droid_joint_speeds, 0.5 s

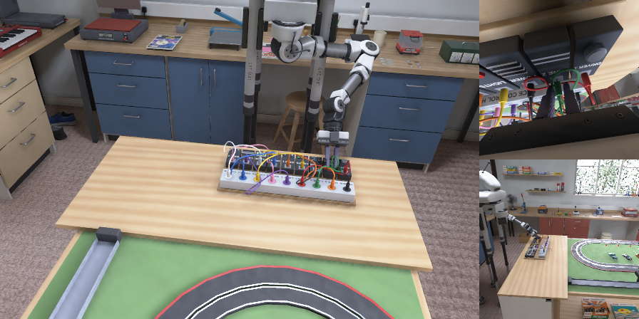R joints -115 85 117 139 148 42 129, 595 214 68, 70 5 -71, -7 100 1, 18. Torso joints 671. Base. Camera 1761 23 890, -80 -11 -58, -15 99 2

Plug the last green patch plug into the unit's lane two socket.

[0.00, 0.03, -0.03, 0.02, -0.03, 0.00, -0.01, 0.84, 0.000, 0.000, 0.000, 0.000]
